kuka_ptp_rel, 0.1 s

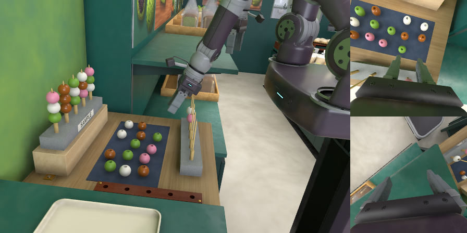R joints 54 -2 20 125 0 37 -28, 219 -404 259, 0 0 -100, 43 90 0, 94. L joints -47 39 28 87 -68 21 -66, 436 -102 97, 43 3 -90, 6 -100 -1, 42. Torso joints 784. Base. Camera 393 740 450, 3 -91 -42, -99 -8 9

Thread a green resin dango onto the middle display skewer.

L: PTP_REL {A1 3.08, A2 1.08, A3 -1.20, A4 -0.53, A5 0.14, A6 -0.96, A7 -2.85}
